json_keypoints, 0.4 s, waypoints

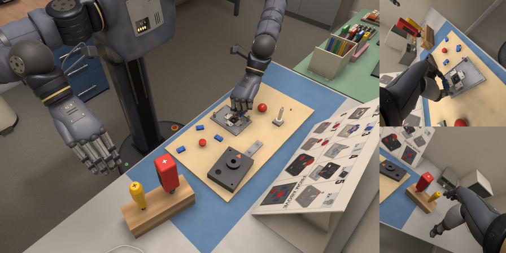R 420 -381 1111, 0 0 -100, 100 0 0, 96, tips 15 -12 123, 21 106 124, 4 106 125, -13 107 122, -28 104 102. L 479 77 918, 18 0 -98, -3 100 -1, 13, tips 14 -27 124, 16 -65 125, 7 -45 63, -10 -43 56, -22 -42 51. Base. Camera 819 -462 1585, -48 42 -77, 70 71 -5
{"right": {"points": [419.7, -380.6, 1231.1, 361.6, -380.6, 1111.1, 477.6, -380.7, 1111.1], "thumb": [15.0, -12.0, 123.1], "index": [21.1, 105.7, 124.2], "middle": [4.0, 106.3, 125.3], "ring": [-12.5, 106.7, 121.6], "little": [-28.1, 104.4, 102.2]}, "left": {"points": [457.5, 76.9, 1035.7, 478.4, 93.1, 917.5, 479.3, 60.0, 917.7], "thumb": [14.0, -27.0, 124.1], "index": [16.0, -65.3, 124.9], "middle": [6.7, -44.9, 62.8], "ring": [-10.1, -43.1, 55.8], "little": [-22.0, -42.2, 50.8]}, "base": [0.0, 0.0, 0.000]}

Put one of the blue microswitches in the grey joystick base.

{"right": {"points": [419.4, -380.2, 1231.4, 361.3, -380.2, 1111.4, 477.3, -380.2, 1111.4]}, "left": {"points": [461.0, 64.5, 1016.3, 482.0, 73.5, 898.0, 482.6, 53.5, 898.3], "thumb": [15.0, -36.3, 122.1], "index": [17.1, -56.1, 122.6], "middle": [6.7, -44.4, 63.2], "ring": [-10.6, -42.9, 55.5], "little": [-21.3, -41.3, 51.4]}, "base": [-0.1, 0.0, 0.000]}
